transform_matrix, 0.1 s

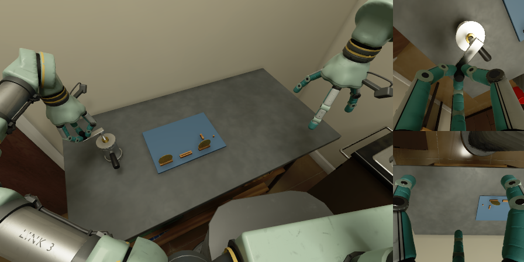R 384 -198 334, -1 0 -100, 22 98 0, 142, tips 0 -82 147, 71 41 147, -71 41 147. L 492 494 194, 0 0 -100, 13 -99 0, 10, tips 0 14 146, 10 -6 146, -11 -7 146. Base. Camera 63 215 697, 61 -13 -78, -17 -99 4
right matrix: -0.976 0.220 -0.007 0.384 0.220 0.976 0.003 -0.198 0.007 0.002 -1.000 0.334; gripper: 0.142; thumb: 0.000 -0.082 0.147; index: 0.071 0.041 0.147; middle: -0.071 0.041 0.147
left matrix: 0.992 0.127 -0.003 0.492 0.127 -0.992 -0.001 0.494 -0.003 0.000 -1.000 0.194; gripper: 0.010; thumb: 0.000 0.014 0.146; index: 0.010 -0.006 0.146; middle: -0.011 -0.007 0.146
base: 0.000 0.000 0.000

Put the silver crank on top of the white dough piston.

right matrix: -0.976 0.220 -0.007 0.384 0.220 0.976 0.005 -0.198 0.007 0.003 -1.000 0.334
left matrix: 0.992 0.128 -0.003 0.493 0.128 -0.992 -0.001 0.495 -0.003 0.001 -1.000 0.191; gripper: 0.008; thumb: 0.000 -0.006 0.134; index: -0.013 0.008 0.129; middle: 0.012 0.009 0.128
